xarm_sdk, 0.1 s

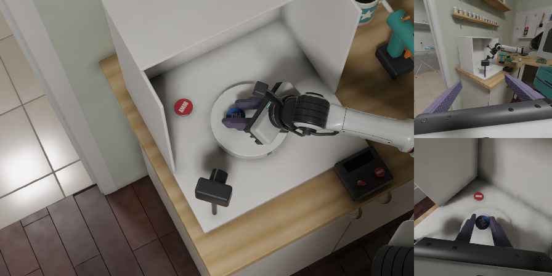R 427 -550 937, 61 -18 -77, -28 -96 0, 42. L 443 74 1085, -3 -98 -18, -99 0 15, 128. Camera 267 66 2315, 14 -36 -92, -95 -30 -2
right.set_servo_cartesian([426.8, -549.7, 936.9, -179.7, -39.6, -16.5])
right.set_gripper_position(281)
left.set_servo_cartesian([442.6, 73.5, 1084.8, 140.4, -76.3, -51.4])
left.set_gripper_position(850)

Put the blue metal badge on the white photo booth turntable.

right.set_servo_cartesian([424.2, -564.7, 928.1, -180.0, -39.4, -20.3])
right.set_gripper_position(214)
